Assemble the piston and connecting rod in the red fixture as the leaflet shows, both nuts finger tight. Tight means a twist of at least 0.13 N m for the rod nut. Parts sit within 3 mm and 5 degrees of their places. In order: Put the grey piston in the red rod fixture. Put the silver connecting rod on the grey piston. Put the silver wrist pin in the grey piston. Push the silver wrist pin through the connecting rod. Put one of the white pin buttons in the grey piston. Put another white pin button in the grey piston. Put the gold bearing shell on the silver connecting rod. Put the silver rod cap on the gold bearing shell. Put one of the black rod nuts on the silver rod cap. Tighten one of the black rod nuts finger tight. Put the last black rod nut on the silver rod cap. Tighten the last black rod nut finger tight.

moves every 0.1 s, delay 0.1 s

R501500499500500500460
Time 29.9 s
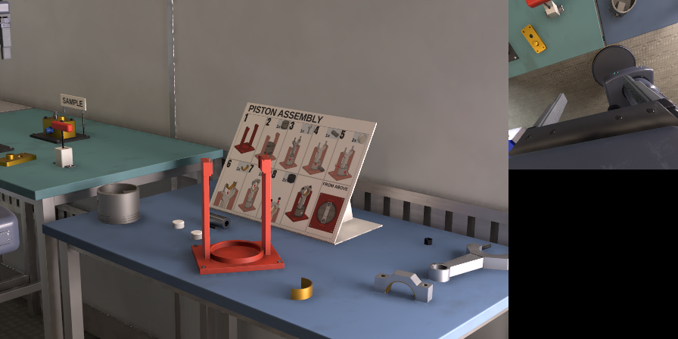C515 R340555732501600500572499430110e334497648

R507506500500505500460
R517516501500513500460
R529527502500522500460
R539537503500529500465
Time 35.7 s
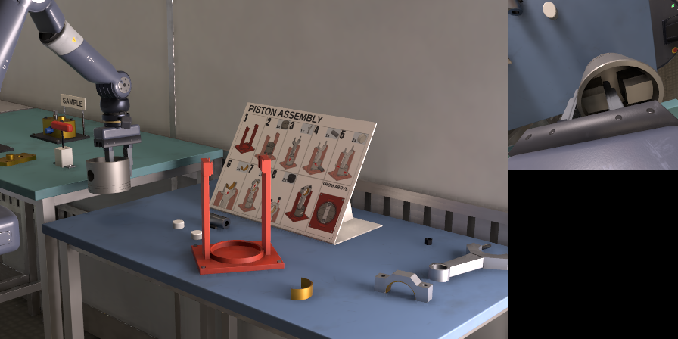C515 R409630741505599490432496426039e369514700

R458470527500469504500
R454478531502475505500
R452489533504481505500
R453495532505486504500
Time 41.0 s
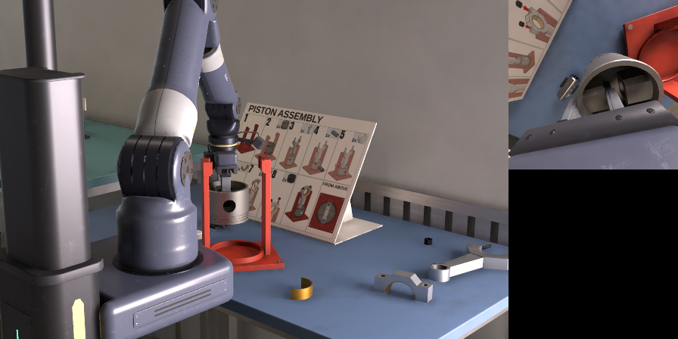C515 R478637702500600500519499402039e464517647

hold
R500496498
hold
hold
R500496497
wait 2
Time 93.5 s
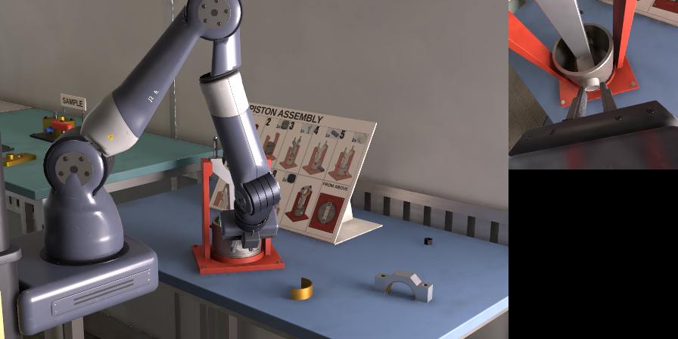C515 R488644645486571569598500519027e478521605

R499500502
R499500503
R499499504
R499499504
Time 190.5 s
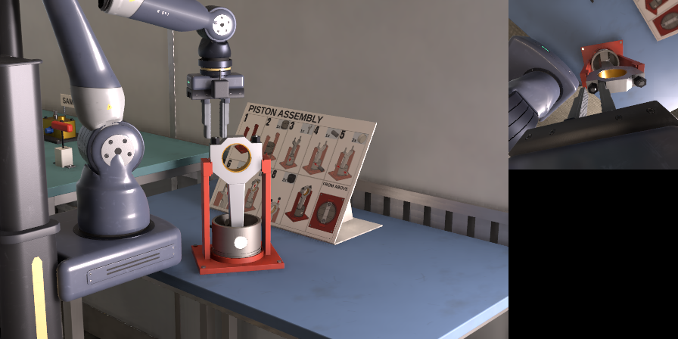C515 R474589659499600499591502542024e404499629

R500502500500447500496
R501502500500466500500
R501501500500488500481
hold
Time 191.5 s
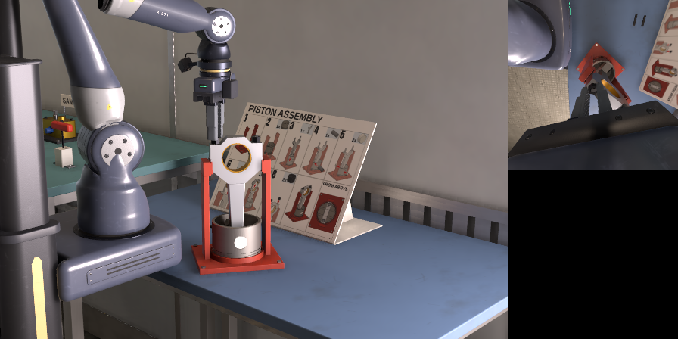C515 R474590659499600499538501592016e404499629

R500500500500555500500
R501500500500556501500
R501500500500556501500
R500500500500556501500
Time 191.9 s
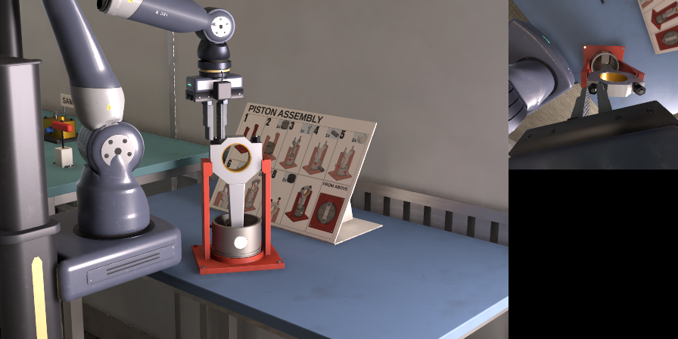C515 R474590659499600500592501539016e403499629

R500500500500557501500
R500500500500556501500
R500500500500556501500
R500500500500556501500
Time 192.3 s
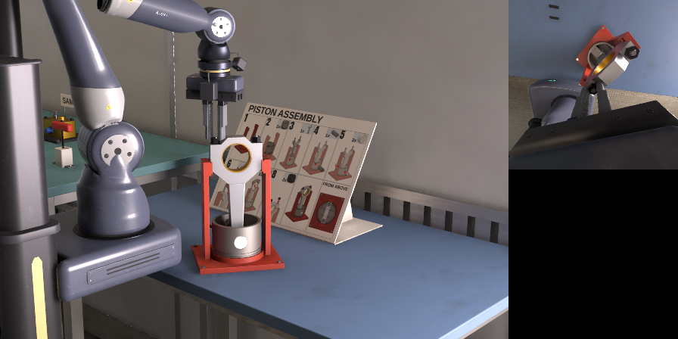C515 R474590659500600500590501457016e403499629

R500500500500556501500
R500500500500557501500
R500500500500556501500
R501500500500555500500
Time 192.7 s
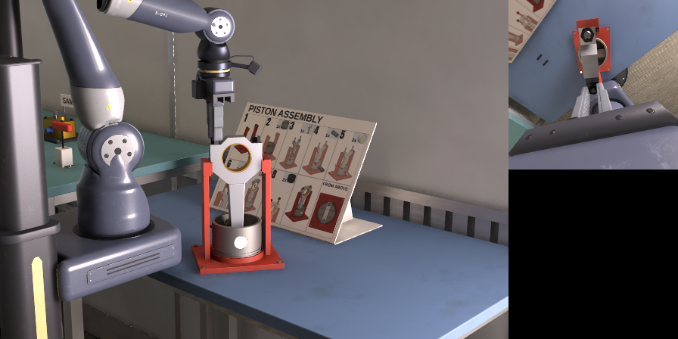C515 R474590659500600500527500404016e403499629

R501500500500557500500
R500500500500557500500
R500500500500557501500
R500500500500557501500
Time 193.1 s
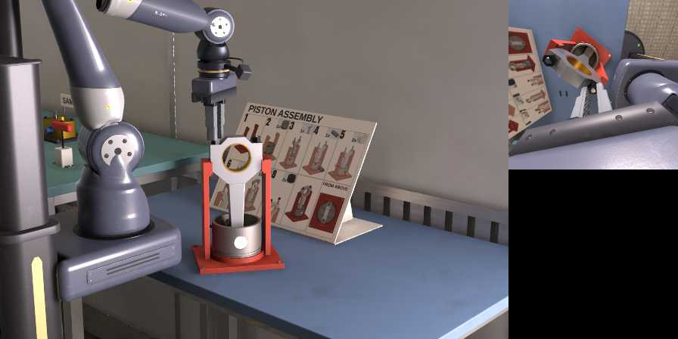C515 R474590659500600500447500415016e403499628

R501500500500557501500
R501500499499557500500
R500500499499557500500
R500500500500553500500
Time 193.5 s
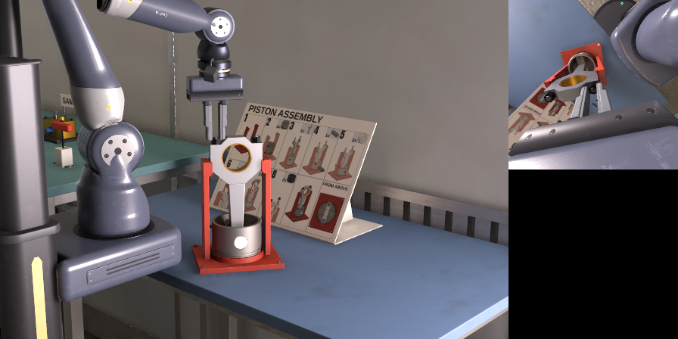C515 R474590659500600500401500485016e403499628

R500500500500540500500
R500500499500528501500
R500500499500522501500
R501500499500519501500
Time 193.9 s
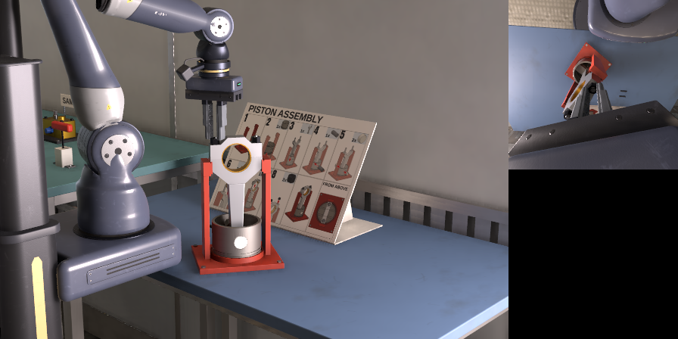C515 R474590659500600500410501544016e403499628

R501500500500518501500
R501500500500518500500
R500500499500511500500
hold
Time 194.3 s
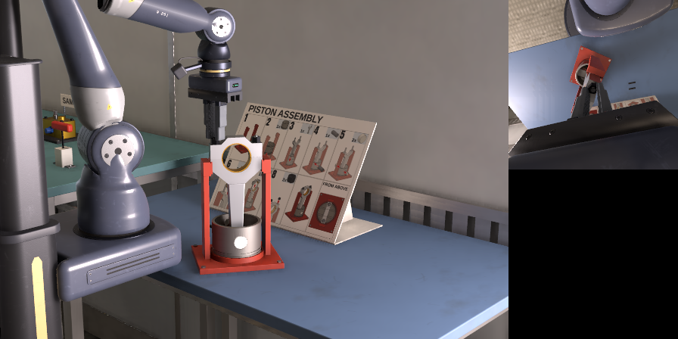C515 R474590659500600499425500567016e403499629

hold
R500500499500501500510
R500500499500501500505
hold
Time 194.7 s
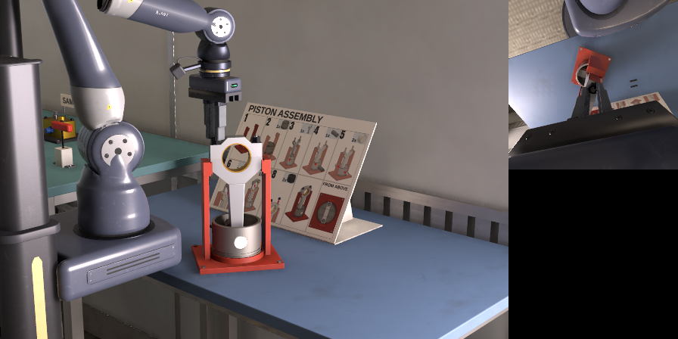C515 R474590659500600500427500569018e403499628

hold
hold
hold
hold
hold
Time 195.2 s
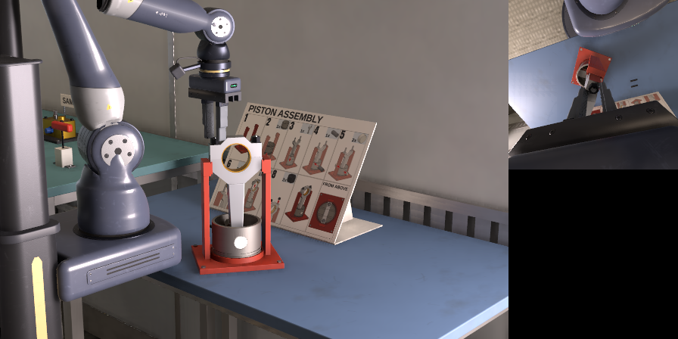C515 R474590659500600500428500569021e403499628

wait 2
R500489500
R499476499500499500540
R494465496500499500540
R488458493500499500540
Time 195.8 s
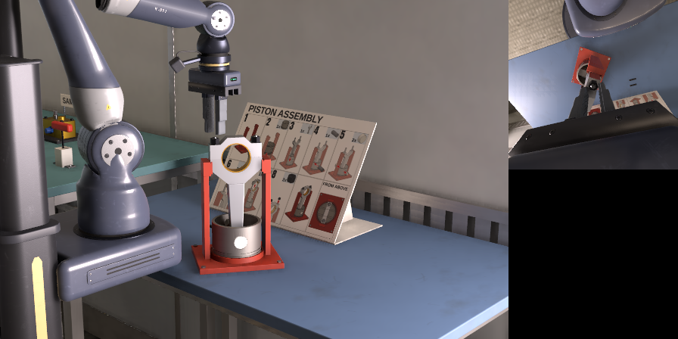C515 R474585659500600500428500569026e401500627

R483456491500500500540
R482458490500500501540
R485467491500500501540
R489477493500500501540
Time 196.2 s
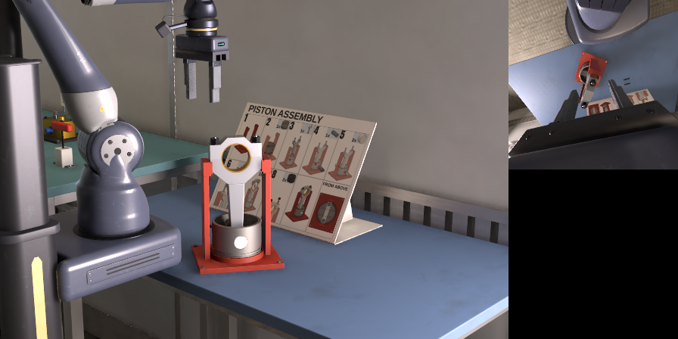C515 R467567656500600500427500568062e390504623

R495489496499500501539
R499496499
R501500500500500500500
hold
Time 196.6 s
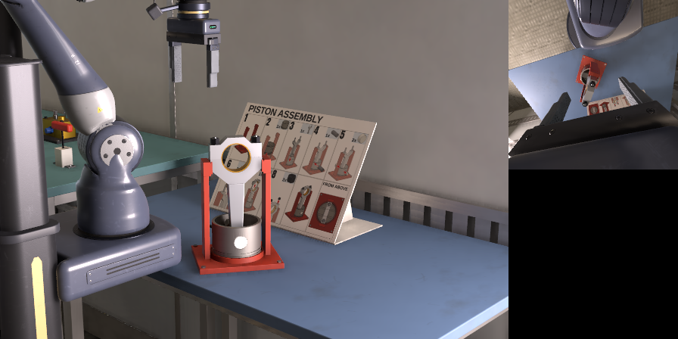C515 R464560654500600499427500568098e387505622

hold
hold
hold
hold
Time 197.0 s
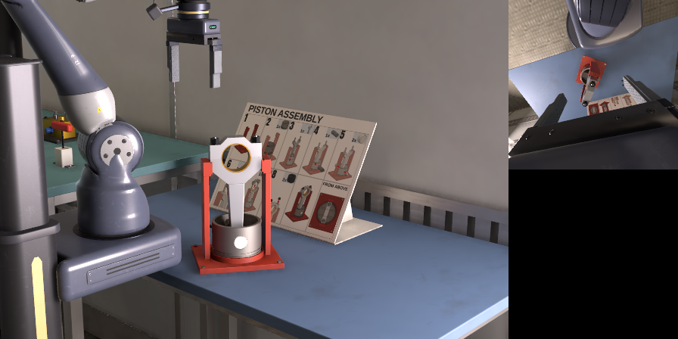C515 R464560654500600500427500569110e387506622

hold
hold
hold
hold
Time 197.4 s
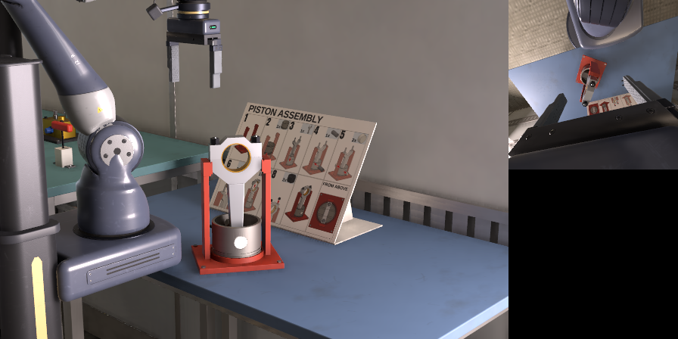C515 R464560654500600500427500569110e387506622

hold
hold
hold
hold
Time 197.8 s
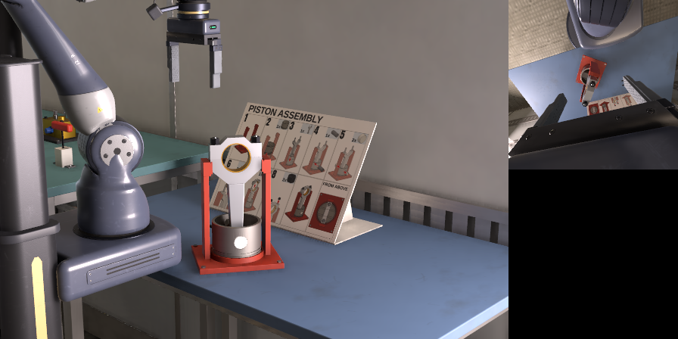C515 R464560654500600500427500569110e387506622

done
